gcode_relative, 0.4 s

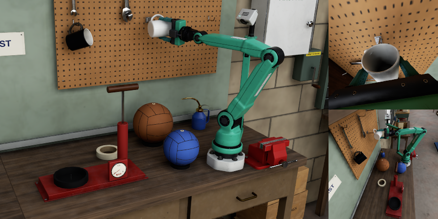R 368 -147 566, 93 -37 7, 3 -11 -99, 78. Camera -168 1727 845, 25 -91 -33, -96 -27 4

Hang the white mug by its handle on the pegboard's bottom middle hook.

G91 G1 X7.6 Y-7.7 Z-9.2 A0.6 B-0.1 C-0.8 S68.1
